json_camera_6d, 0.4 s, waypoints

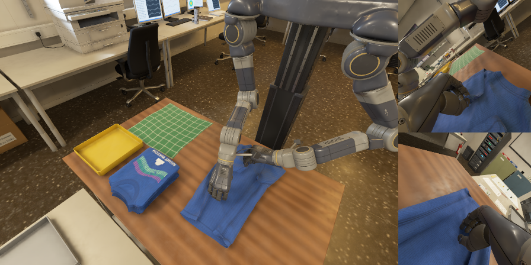R 95 243 767, -1 75 66, -29 63 -72, 11, tips 15 34 124, 21 59 125, 3 59 125, -12 60 121, -28 62 109. L 225 126 861, -29 56 78, 77 62 -15, 0, tips 15 -44 123, 21 -57 126, 4 -55 124, -12 -51 122, -27 -53 109. Base. Camera 1514, 1 -73 -68
{"right": {"position": [0.095, 0.243, 0.767], "rotation": [0.958, 0.198, -0.207, -0.287, 0.635, -0.718], "gripper": 0.011, "thumb": [0.015, 0.034, 0.124], "index": [0.021, 0.059, 0.125], "middle": [0.003, 0.059, 0.125], "ring": [-0.012, 0.060, 0.121], "little": [-0.028, 0.062, 0.109]}, "left": {"position": [0.225, 0.126, 0.861], "rotation": [0.564, -0.558, 0.608, 0.773, 0.617, -0.151], "gripper": 0.000, "thumb": [0.015, -0.044, 0.123], "index": [0.021, -0.057, 0.126], "middle": [0.004, -0.055, 0.124], "ring": [-0.012, -0.051, 0.122], "little": [-0.027, -0.053, 0.109]}, "base": [0.000, 0.000, 0.000]}

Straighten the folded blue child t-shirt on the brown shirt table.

{"right": {"position": [0.095, 0.245, 0.770], "rotation": [0.958, 0.198, -0.206, -0.285, 0.637, -0.717], "gripper": 0.011, "thumb": [0.015, 0.034, 0.125], "index": [0.022, 0.060, 0.125], "middle": [0.004, 0.059, 0.125], "ring": [-0.012, 0.061, 0.122], "little": [-0.028, 0.062, 0.109]}, "left": {"position": [0.230, 0.138, 0.861], "rotation": [0.592, -0.544, 0.595, 0.745, 0.652, -0.145], "gripper": 0.000, "thumb": [0.016, -0.052, 0.119], "index": [0.021, -0.049, 0.122], "middle": [0.004, -0.053, 0.124], "ring": [-0.012, -0.052, 0.122], "little": [-0.027, -0.052, 0.109]}, "base": [0.000, 0.000, 0.000]}
